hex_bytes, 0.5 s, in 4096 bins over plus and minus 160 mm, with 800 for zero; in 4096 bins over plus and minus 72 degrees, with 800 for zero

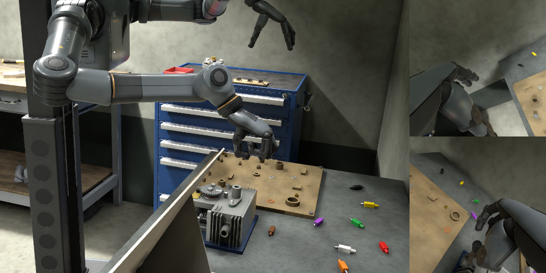R 139 397 1014, 3 100 -1, 97 -3 -23, 9, tips 17 28 107, 25 63 108, 6 44 74, -13 40 66. L 211 160 1391, 0 100 0, -100 0 9, 96, tips 17 13 122, 29 -106 123, 6 -107 125, -18 -107 121. Base. Camera 522, 1 32 95, 100 -4 0

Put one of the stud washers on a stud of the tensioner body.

D178C08E58187FFA11EA88088177FD7FE80D811800800800800800800800800800800800800000800800800800800800800800800800800800800800800
